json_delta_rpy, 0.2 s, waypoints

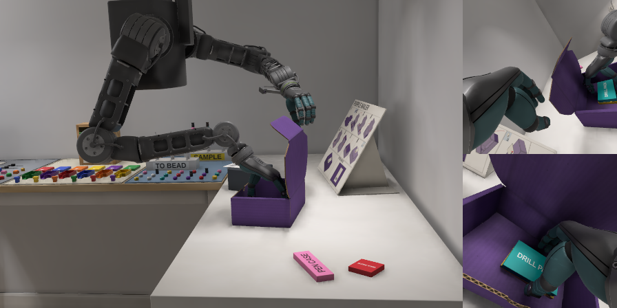R 371 -281 36, 0 0 -100, 99 -14 0, 74, tips 15 2 125, 21 91 125, 4 91 125, -12 92 121. L 462 -37 227, 17 -38 -91, -38 83 -42, 29, tips 15 -25 125, 21 -69 125, 4 -68 125, -13 -69 121. Base. Camera 497 -1681 422, -15 97 -17, 99 15 -5

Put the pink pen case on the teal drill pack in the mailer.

{"right": {"position": {"x": 0.5, "y": -1.5, "z": 37.9}, "thumb": {"thumb_x": 0.1, "thumb_y": 0.2, "thumb_z": 0.0}, "index": {"index_x": 0.0, "index_y": 0.5, "index_z": 0.0}, "middle": {"middle_x": 0.0, "middle_y": 0.2, "middle_z": 0.0}, "ring": {"ring_x": 0.1, "ring_y": 0.2, "ring_z": 0.0}}, "left": {"position": {"x": 0.1, "y": -0.1, "z": 0.0}, "thumb": {"thumb_x": 0.0, "thumb_y": -0.1, "thumb_z": 0.0}, "index": {"index_x": 0.0, "index_y": -0.1, "index_z": 0.0}, "middle": {"middle_x": -0.7, "middle_y": 0.1, "middle_z": 0.0}, "ring": {"ring_x": 0.0, "ring_y": -0.1, "ring_z": 0.0}}}
